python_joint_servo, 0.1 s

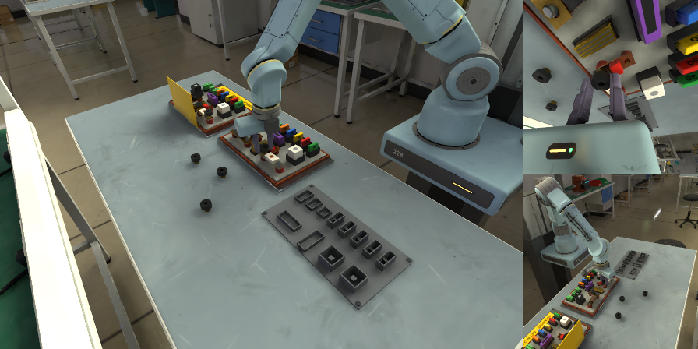R joints 52 42 34 108 -48 47 -83, 495 -230 65, 0 0 -100, -96 27 0, 25. Torso joints 491. Base. Camera 871 320 533, -41 -64 -65, -81 58 -6
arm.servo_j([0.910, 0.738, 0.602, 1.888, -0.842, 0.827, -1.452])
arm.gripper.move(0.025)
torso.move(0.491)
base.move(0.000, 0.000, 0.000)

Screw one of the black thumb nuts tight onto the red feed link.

arm.servo_j([0.842, 0.715, 0.517, 1.884, -0.748, 0.797, -1.033])
arm.gripper.move(0.000)
